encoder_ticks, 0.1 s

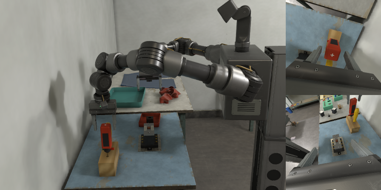R joints 95 47 -90 105 -43 35 -113, 505 -122 268, -13 81 -57, 99 16 0, 110. L joints 114 18 -128 67 -73 32 55, 641 278 216, 0 2 -100, 99 16 0, 72. Torso joints 717. Base. Camera 258 1355 749, 18 -93 -33, -98 -17 -5
3128,2587,1022,3247,1556,2449,763,110,3347,2258,592,2808,1223,2411,2672,72,717,0,0,2048

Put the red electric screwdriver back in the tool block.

3128,2587,1022,3247,1556,2449,763,110,3394,2256,597,2814,1181,2441,2656,72,717,0,0,2048
